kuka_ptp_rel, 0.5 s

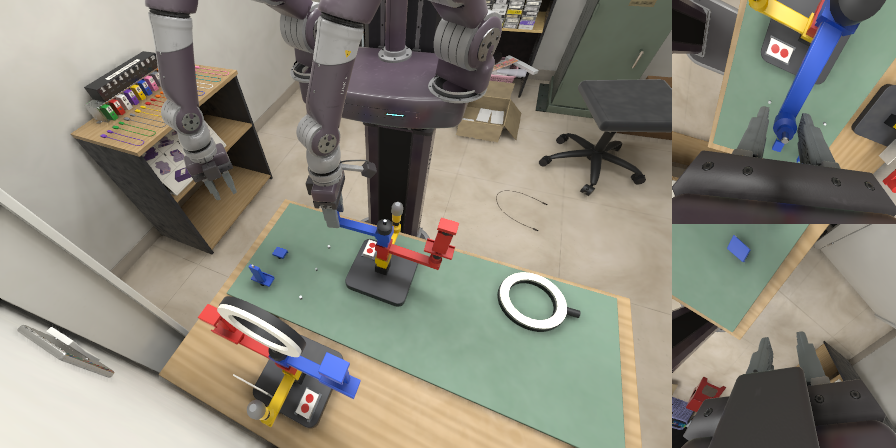R joints 18 37 17 105 0 23 -68, 418 -305 197, -1 0 -100, 77 -64 -1, 33. L joints -30 33 25 98 -5 24 -43, 393 7 193, 1 4 -100, 98 22 2, 39. Torso joints 841. Base. Camera 806 265 765, -53 -33 -78, -41 90 -11

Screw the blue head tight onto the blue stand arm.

L: PTP_REL {A1 -0.12, A2 -1.28, A3 2.03, A4 -1.00, A5 -0.43, A6 0.07, A7 59.62}
